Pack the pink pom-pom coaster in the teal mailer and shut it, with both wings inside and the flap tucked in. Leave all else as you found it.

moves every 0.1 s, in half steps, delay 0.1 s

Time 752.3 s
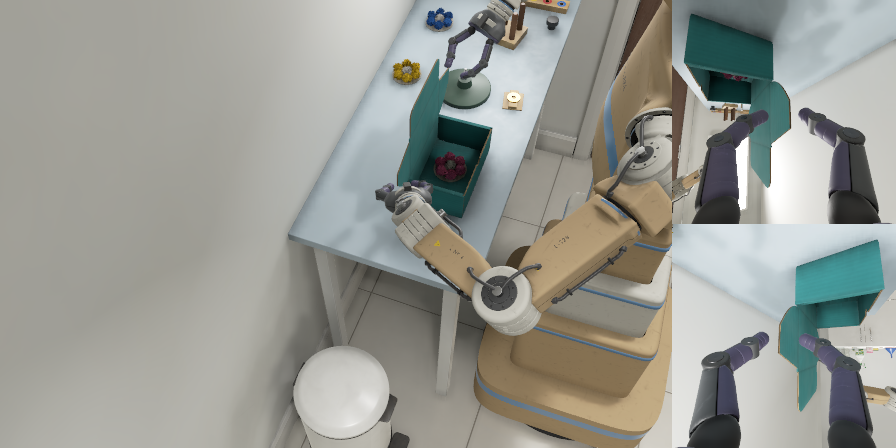C555 R544813567438560450563500422033t500475646i500525647e634741614 L508813484493560579400500491033t500524646i500475646e545759385

R477522480t500505500i500495500 L501520530t500494500
R490512487t500505500i500495500 L502512519t500494500i500505500
Rt500505500i500495500 Lt500494500i500505500
R501496497t500505500i500495500 Lt500494500
Rt500505500i500495500 Lt500494500i500505500
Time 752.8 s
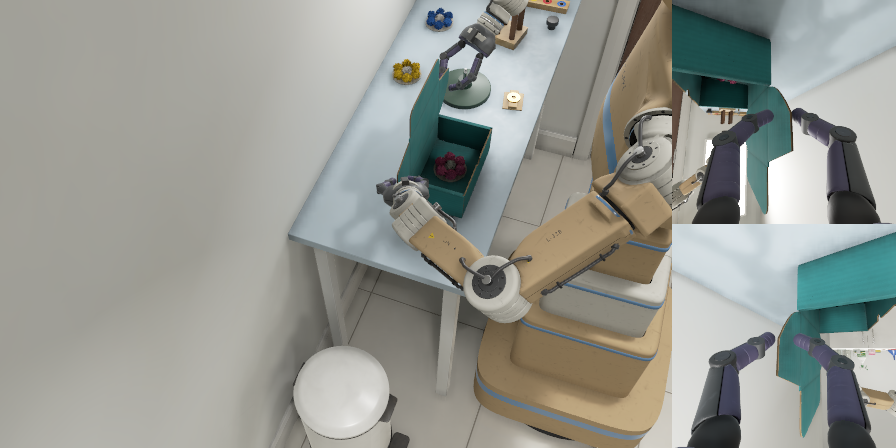C555 R540817563438560450563500422018t500483646i500518647e630744613 L508817489493560579400500491016t500515646i500482646e544761389

Rt500505500i500495500 Lt500494500i500505500
Rt500505500i500495500 Lt500494500
R504498498500502500500t500505500i500495500 Lt500494500i500505500
R511498495500510500500t500505500i500495500 L510498498500490500500i500505500
R516498492500520500500t500505500i500494500 L517498494500482500500t500499499i500502500
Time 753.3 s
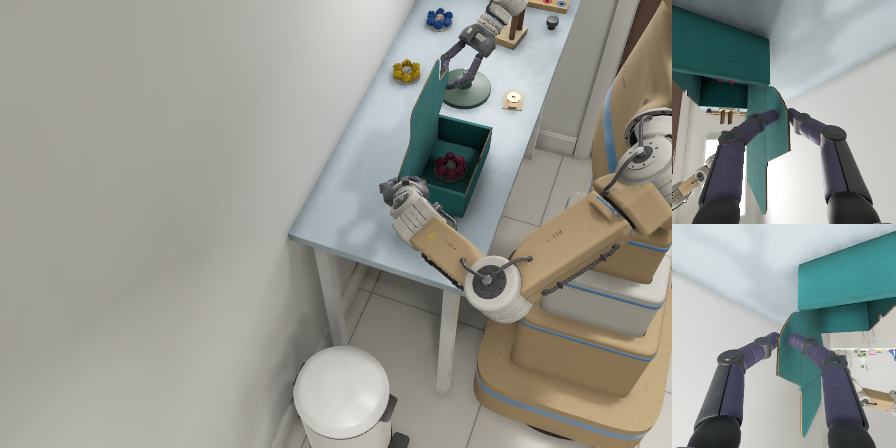C555 R540817563438560450562500422005t500490646i500511647e630744613 L508817489493560579400500491004t500507647i500487647e544761389

R520498486500524500500t500503498i500494497 L525498493501478502500t500493496i500509496
R523500483498524501500t500509495i500486493 L529500495503476501500t500487493i500517492
R525500477499522503500t500515492i500478488 L532500498503476501500t500482490i500522488
R525498473499524503500t500517491i500478488 L536498501503476501500t500483491
R522498468500524504500t500516492 L537498505504476500500
